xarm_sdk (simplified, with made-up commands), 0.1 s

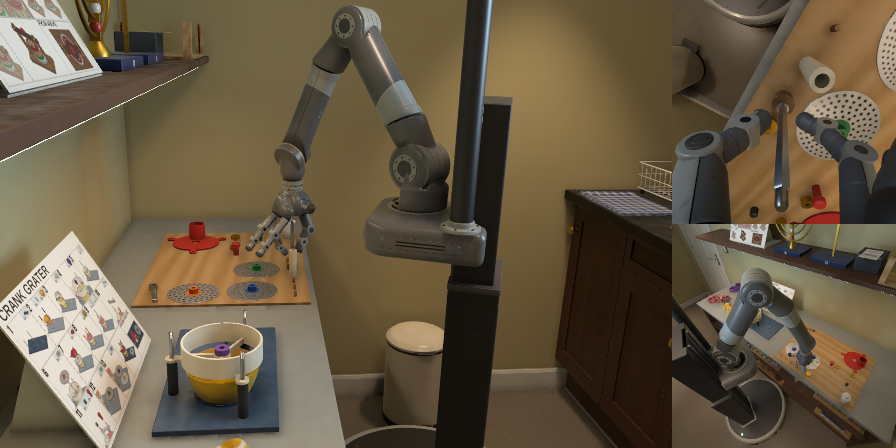R 440 -146 77, 0 0 -100, 62 78 0, 26, tips 0 -26 176, 30 125 157, 0 24 178, -30 125 157. Base. Camera -135 1534 672, 24 -93 -28, -96 -26 3
arm.set_servo_cartesian([440.5, -145.8, 77.2, 179.9, 0.1, 141.6])
arm.set_gripper_position(146)
arm.move_thumb(0.0, -25.9, 175.7)
arm.move_index(30.3, 124.8, 156.8)
arm.move_middle(0.0, 23.6, 178.3)
arm.move_ring(-30.3, 124.6, 156.8)
base.move(0.0, 0.0, 0.0)

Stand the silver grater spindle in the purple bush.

arm.set_servo_cartesian([440.5, -145.8, 77.2, 179.9, 0.2, 141.6])
arm.set_gripper_position(144)
arm.move_thumb(0.0, -25.4, 175.5)
arm.move_index(30.3, 125.6, 156.6)
arm.move_middle(0.0, 23.5, 178.4)
arm.move_ring(-30.3, 124.8, 156.5)
base.move(0.1, 0.0, 0.0)
